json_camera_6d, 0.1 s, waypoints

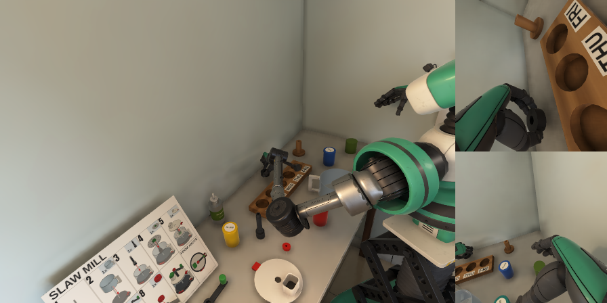R 687 -188 1126, -58 77 27, -27 -49 83, 96, tips 15 -12 123, 21 106 124, 4 106 125, -13 107 122, -28 104 102. L 186 98 1280, -35 69 63, -31 55 -77, 35, tips 15 -21 124, 24 -71 125, 5 -71 125, -10 -42 57, -22 -41 51. Base. Camera 1692, -14 -84 -53
{"right": {"position": [0.687, -0.188, 1.126], "rotation": [-0.771, -0.403, -0.494, -0.274, -0.490, 0.827], "gripper": 0.096, "thumb": [0.015, -0.012, 0.123], "index": [0.021, 0.106, 0.124], "middle": [0.004, 0.106, 0.125], "ring": [-0.013, 0.107, 0.122], "little": [-0.028, 0.104, 0.102]}, "left": {"position": [0.186, 0.098, 1.280], "rotation": [0.884, 0.466, -0.020, -0.310, 0.554, -0.773], "gripper": 0.035, "thumb": [0.015, -0.021, 0.124], "index": [0.024, -0.071, 0.125], "middle": [0.005, -0.071, 0.125], "ring": [-0.010, -0.042, 0.057], "little": [-0.022, -0.041, 0.051]}, "base": [0.000, 0.000, 0.000]}

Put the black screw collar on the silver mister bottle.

{"right": {"position": [0.687, -0.188, 1.125], "rotation": [-0.770, -0.403, -0.494, -0.274, -0.491, 0.827], "gripper": 0.096, "thumb": [0.015, -0.012, 0.123], "index": [0.021, 0.106, 0.124], "middle": [0.004, 0.106, 0.125], "ring": [-0.013, 0.107, 0.122], "little": [-0.028, 0.104, 0.102]}, "left": {"position": [0.179, 0.059, 1.254], "rotation": [0.887, 0.462, -0.013, -0.303, 0.559, -0.772], "gripper": 0.021, "thumb": [0.016, -0.043, 0.118], "index": [0.022, -0.058, 0.122], "middle": [0.006, -0.060, 0.121], "ring": [-0.010, -0.041, 0.057], "little": [-0.021, -0.041, 0.051]}, "base": [0.000, 0.000, 0.000]}
